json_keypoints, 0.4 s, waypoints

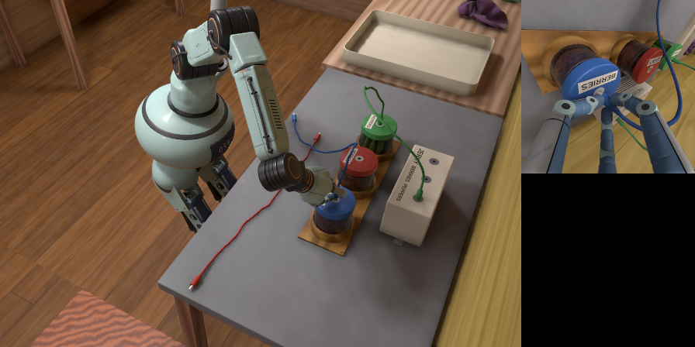R 521 -191 151, 31 64 -70, 33 62 71, 13, tips 0 -15 147, 13 5 148, -13 5 147. Base. Camera 775 -1044 1106, -34 61 -71, 88 48 0
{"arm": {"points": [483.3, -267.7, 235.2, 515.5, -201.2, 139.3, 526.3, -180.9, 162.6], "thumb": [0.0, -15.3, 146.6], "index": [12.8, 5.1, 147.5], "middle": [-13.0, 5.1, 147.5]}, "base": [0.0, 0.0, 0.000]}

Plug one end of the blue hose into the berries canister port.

{"arm": {"points": [483.7, -268.2, 235.2, 517.7, -197.8, 143.6, 524.4, -185.3, 158.0], "index": [-0.4, 1.8, 141.7], "middle": [0.8, 1.0, 141.1]}, "base": [-0.1, -0.1, 0.000]}
